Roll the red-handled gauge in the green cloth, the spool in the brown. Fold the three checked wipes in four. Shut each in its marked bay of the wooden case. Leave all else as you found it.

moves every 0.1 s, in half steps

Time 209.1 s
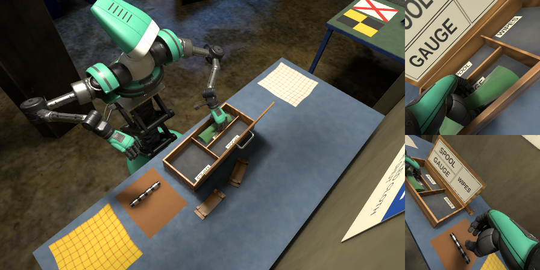C555 R427746399509600498594491466017t515531625i521563625m504562626r487563621l472565610e323722434 L524805478494600507435490576035t514478624i521427626m504429625r487424621l472424610e523757578

Lm499479502
Lt502505501r500499501
Lm499479501r500500501
Lt502504500
L509500492t502504500r500501500
L511496491r500502499
L512488490t502505500m498479501e507492492
L514480491502498499500t502506499m498479500
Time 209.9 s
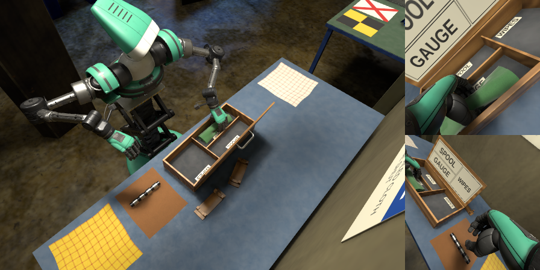C555 R427746399509600498594491466017t515531625i521563625m504562626r487563621l472565610e323722434 L524803478493600507435490576038t515479625i521427626m504425626r487426622l472424610e524756577

L514472491
L514464491m499484500
L512458493499502498500t500501500i500501500m500490500r500502500l500501500
L508458494497504500500t499489499i500505499m501507499r500504500l500504500
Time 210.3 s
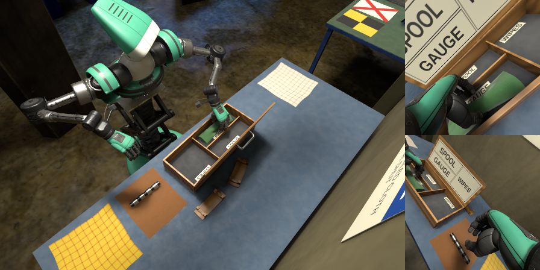C555 R427747399509600498594491466017t515531625i521563625m504562626r487563621l472565610e323722434 L526797476495600507435491575050t517484624i521427626m503411626r487426621l472424610e525754576

L503454495497504500500t500478496i500510497m501516498r500504500
L501452494497504497500t501470492i500514496m501518497
L499452496497506497500t499505501i500495501m500499500r500497500l500497500
L499454496496506498500m500500501
